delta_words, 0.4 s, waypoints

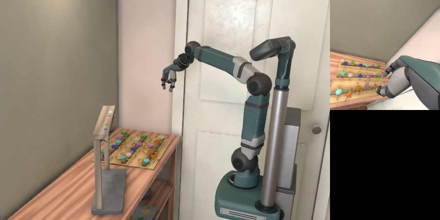R 25 422 1727, -12 99 -5, -63 -4 77, 19, tips 15 23 124, 15 70 125, 6 43 74. Base. Camera 798, 1 30 96, 100 -3 0

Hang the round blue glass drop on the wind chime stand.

R left 115 down 117 near 14 tipaway 1 ccw 9 tipleft 2 open 3t500498500i500502500m500500500 B500500500
